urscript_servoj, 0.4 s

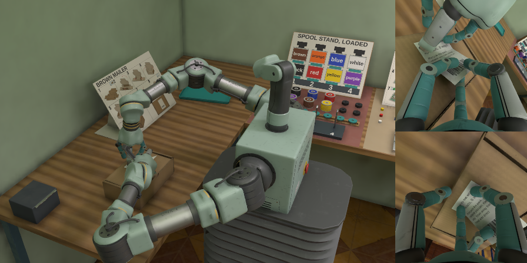R joints 106 7 -110 77 -103 88 44, 570 6 894, 14 0 -99, -99 4 -14, 39, tips 0 -28 147, 24 13 146, -23 13 146. L joints 75 50 -86 126 -134 32 -3, 485 24 918, 40 -81 -43, -15 -52 84, 12, tips 0 13 146, 13 -6 147, -12 -9 147. Torso joints 267. Base. Camera -210 1035 1817, 36 -76 -54, -91 -43 -1
servoj([1.8505, 0.1137, -1.9196, 1.3440, -1.8020, 1.5294, 0.7648]) # right
rq_move(186) # right
set_thumb([0.000, -0.028, 0.147]) # right
set_index([0.024, 0.013, 0.146]) # right
set_middle([-0.023, 0.013, 0.146]) # right
servoj([1.3141, 0.8698, -1.5017, 2.1968, -2.3452, 0.5554, -0.0465]) # left
rq_move(233) # left
set_thumb([0.000, 0.013, 0.146]) # left
set_index([0.013, -0.006, 0.147]) # left
set_middle([-0.012, -0.009, 0.147]) # left
set_torso([0.267])
set_base([0.000, 0.000, 0.0000])

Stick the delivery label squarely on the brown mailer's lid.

servoj([1.8360, 0.1133, -1.9257, 1.3498, -1.8111, 1.5158, 0.7776]) # right
rq_move(172) # right
set_index([0.025, 0.018, 0.148]) # right
set_middle([-0.027, 0.019, 0.148]) # right
servoj([1.3158, 0.8706, -1.5027, 2.1962, -2.3410, 0.5541, -0.0481]) # left
rq_move(219) # left
set_thumb([0.000, 0.016, 0.146]) # left
set_index([0.016, -0.008, 0.147]) # left
set_middle([-0.019, -0.009, 0.146]) # left
set_base([0.000, 0.000, -0.0003])
